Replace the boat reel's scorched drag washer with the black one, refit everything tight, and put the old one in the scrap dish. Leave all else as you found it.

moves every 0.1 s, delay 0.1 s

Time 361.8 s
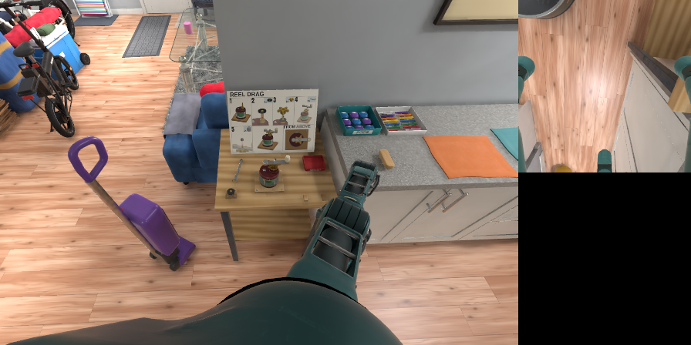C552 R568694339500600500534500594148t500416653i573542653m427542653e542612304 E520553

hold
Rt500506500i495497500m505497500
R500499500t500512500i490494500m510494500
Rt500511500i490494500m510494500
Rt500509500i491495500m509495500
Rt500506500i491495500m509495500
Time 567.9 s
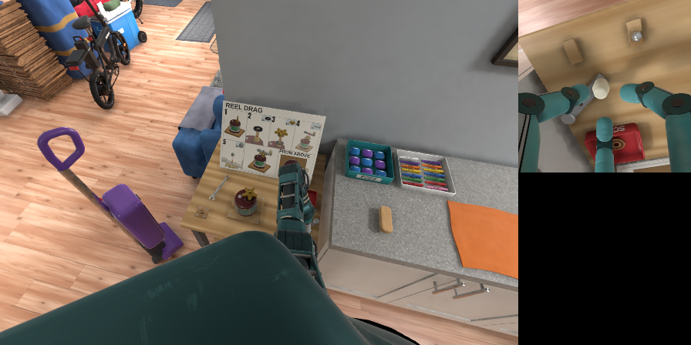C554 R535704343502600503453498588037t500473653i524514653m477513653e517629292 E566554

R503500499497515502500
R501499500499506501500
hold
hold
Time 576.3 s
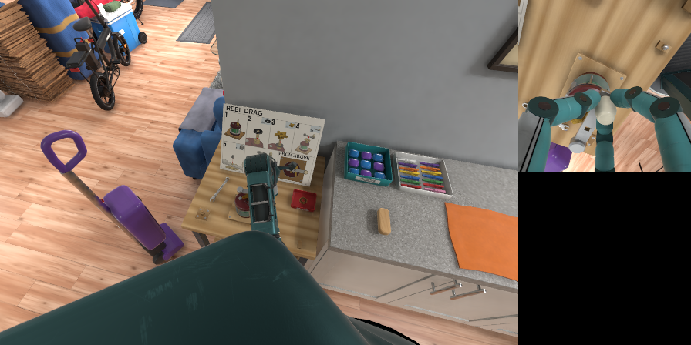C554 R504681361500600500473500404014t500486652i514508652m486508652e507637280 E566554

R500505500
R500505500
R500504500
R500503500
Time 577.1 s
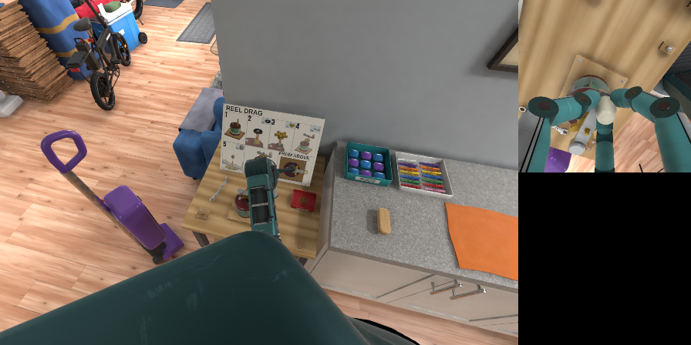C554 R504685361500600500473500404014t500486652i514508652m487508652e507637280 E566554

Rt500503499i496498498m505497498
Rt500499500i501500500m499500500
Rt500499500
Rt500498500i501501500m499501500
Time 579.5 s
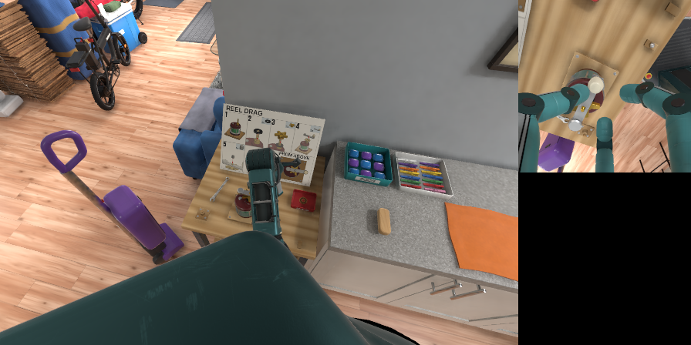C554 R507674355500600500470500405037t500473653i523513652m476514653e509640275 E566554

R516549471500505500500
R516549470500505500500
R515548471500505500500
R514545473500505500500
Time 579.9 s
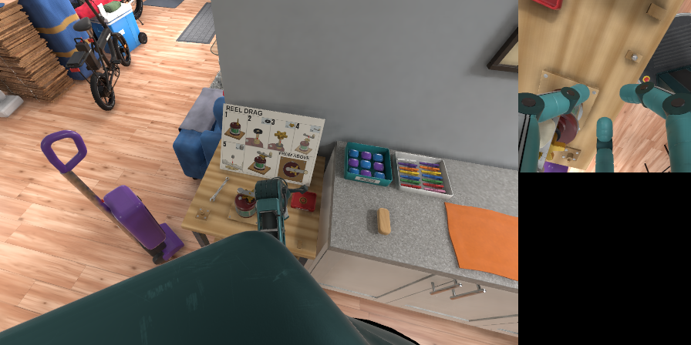C554 R513691345500600499464499407037t500473653i523513652m476514653e511644264 E566554

R512539477500504499500
R510530482500503499500
R507522487
R504512492500501500500
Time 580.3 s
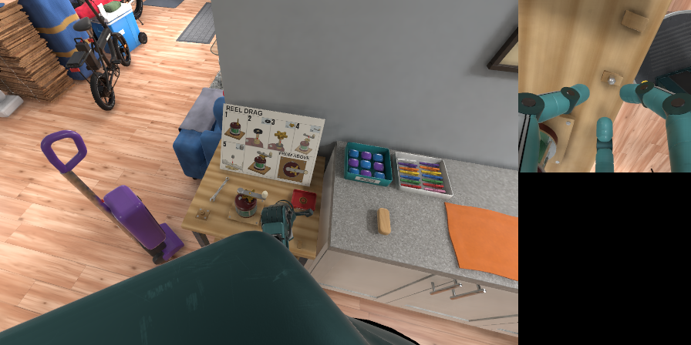C554 R519708335500600499458499409037t500473653i523513652m476514653e512647253 E566554

hold
R500500500
hold
R500501500t500504500i498499500m503498500
R500508501501500500500t500506500i496498500m505497500
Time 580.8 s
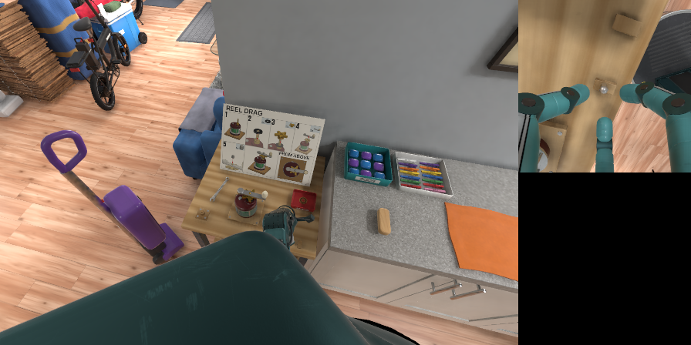C554 R519711334500600499458499409037t500474653i523513652m477513653e512647252 E566554

R500516501
R500517500t500503500i496498500m504498500
R500514500t500503499i497498499m504498499
R500511500t500507497i493496497m508495496
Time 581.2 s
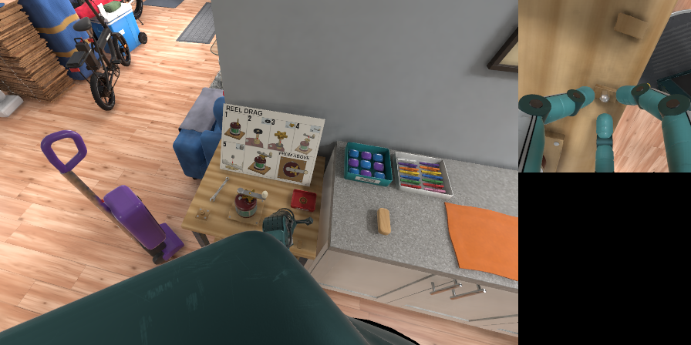C554 R519716334500600500458500409026t500479653i519511652m482511653e512647253 E566554

R500508500t500501500i499499500m501500500
R500504500t500498501m498501501
hold
hold
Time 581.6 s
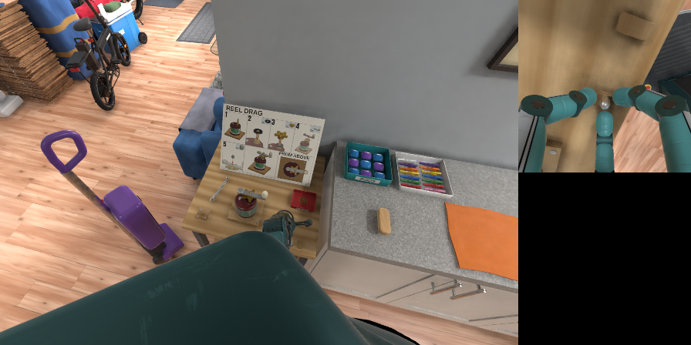C554 R519719334500600500458500409023t500480653i517510652m483510652e512647253 E566554

Rt500503500i499499500m502499500
Rt500505500i497498501m504498500
Rt500505500
Rt500505500i496498500m504498500
Rt500505500i495497500m504498500
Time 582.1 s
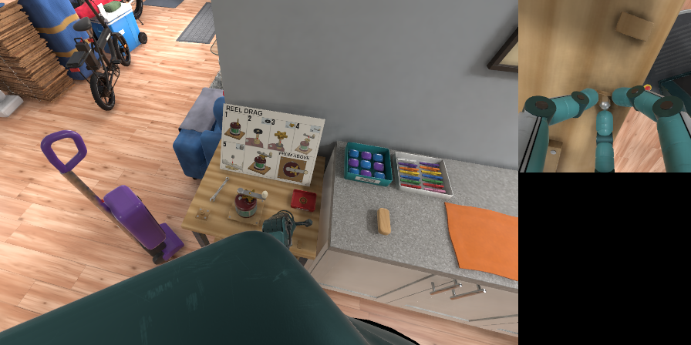C554 R519719334500600500458500409017t500484653i515509653m485508652e512647253 E566554

Rt500505500i495497500m504498500
Rt500505500i499500500m504497500
Rt500500499m505497500
Rt500504498i494497497m503498498
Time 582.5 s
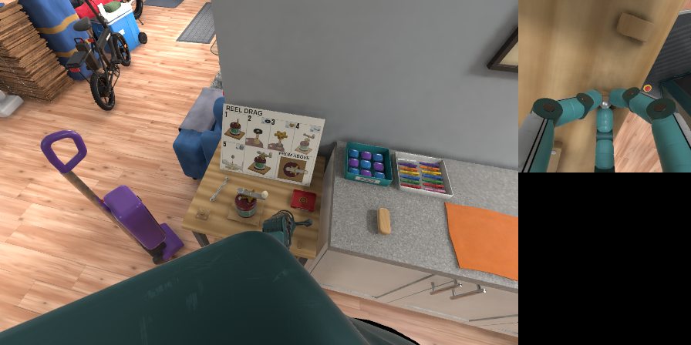C554 R519719334500600500458500409010t500488654i513507654m489506653e512647253 E566554

Rt500506497i491495496m506496496
Rt500506498i492495497m505497496
Rt500506497i491495496
Ri491495495m507496496
Rt500507497i490494495
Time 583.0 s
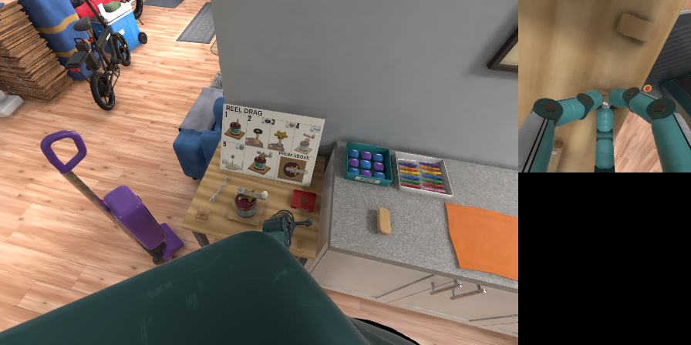C554 R519719334500600500458500409010t500488653i512507654m489506653e512647253 E566554

hold
R499498499
R499488499
R499474500
R497458503m506496496
R493450507500498500500i493496496
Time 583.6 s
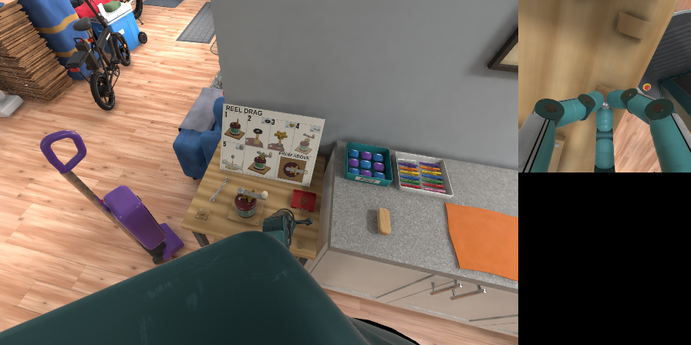C554 R519714334500600500458500409006t500490653i511506653m490506652e512647252 E566554

R486450515500495500500t500505497
R480454523499493500500
R475456529499492500500
R473457530500491500500
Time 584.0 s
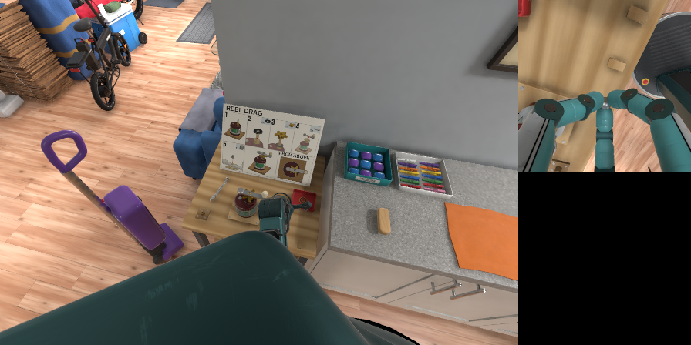C554 R514694339500600501463501407006t500490652i511506653m490506652e511646257 E566554

R473458529500491500500
R474458529500491500500
R474458529500491500500
R473462529500491501500
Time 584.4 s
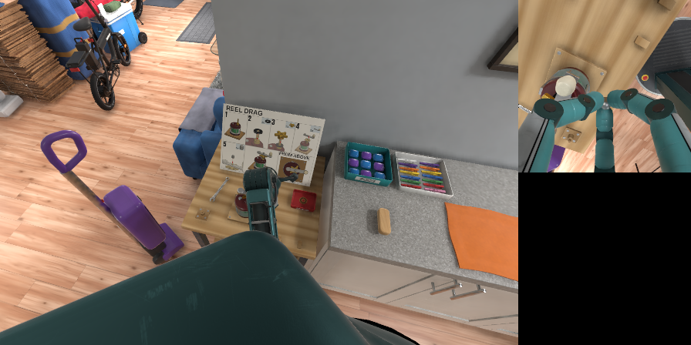C554 R502675353501600501476501403006t500490652i511506653m490506652e506639276 E566554

R473477529499491501500
R476497527499492500500
R485520517500495500500
R494534506
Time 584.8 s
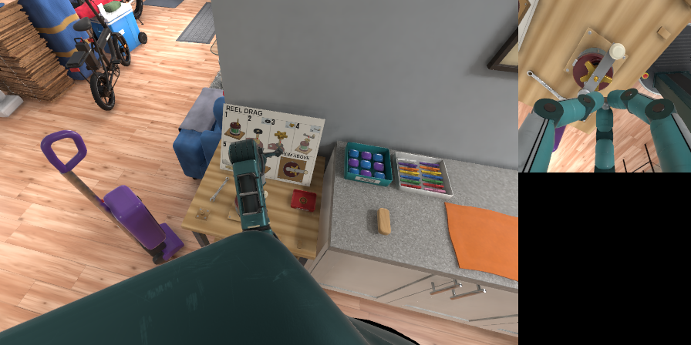C554 R492667363500600499487499401006t500490652i511506653m490506652e502633285 E566554

R500536499
R501527498
R501514499
R500506500
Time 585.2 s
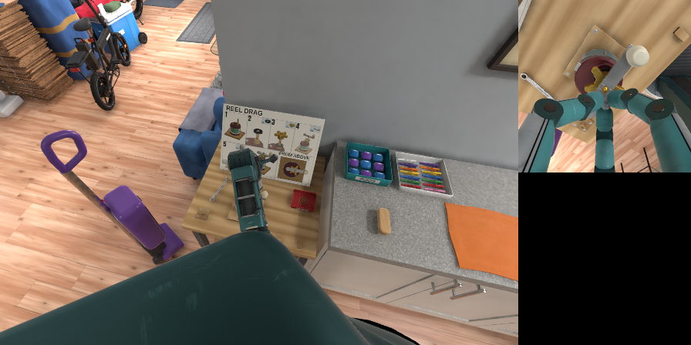C554 R491680364500600500489500401006t500490652i511506653m490506652e502635284 E566554

hold
hold
R501501500
R501503500
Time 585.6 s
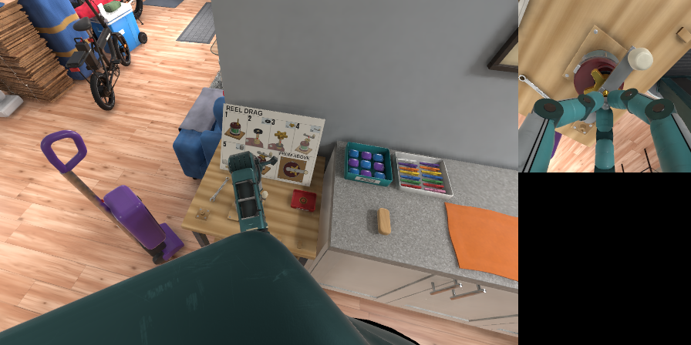C554 R491681364500600500489500401006t500490652i511506653m490506652e503635283 E566554

R501504500
R500505500
R500504500
R500504500
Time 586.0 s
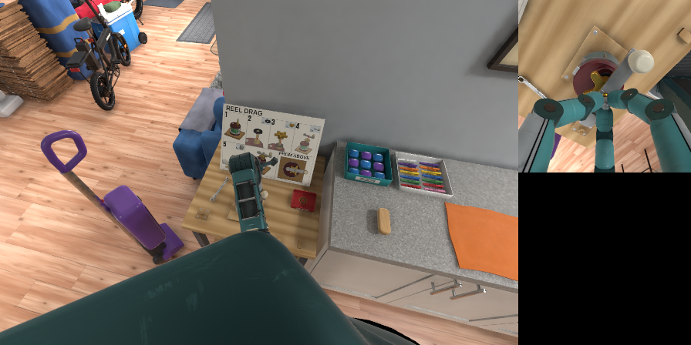C554 R491683364500600500489500401006t500490652i511506653m490506652e503635283 E566554

R500503500
R500503500500502500500
R500501500500513500500
R500500500500527500500t500503498i495497497m503497498
